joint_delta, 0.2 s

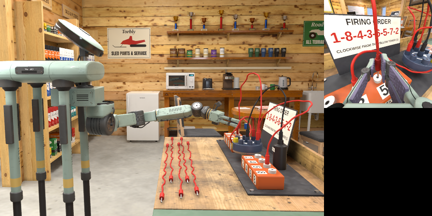R joints -73 85 80 79 47 35 51, 924 216 146, 83 -51 -23, -52 -85 0, 15. Torso joints 560. Base. Camera 563 -1468 432, -3 99 -12, 100 3 0

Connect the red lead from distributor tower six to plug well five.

R509502503494503495497485 B500500500
